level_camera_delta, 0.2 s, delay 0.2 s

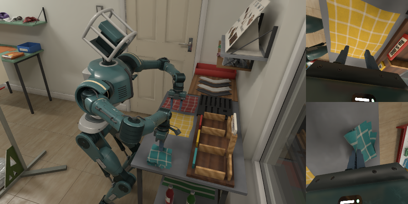R 59 807 831, -4 99 -15, -29 -15 -94, 3. L 166 754 1157, -5 99 -15, 96 1 -29, 48. Base. Camera 1629, 1 52 85, 100 -2 0

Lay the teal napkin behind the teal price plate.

R502473501500501499497 L500500500 B500500500
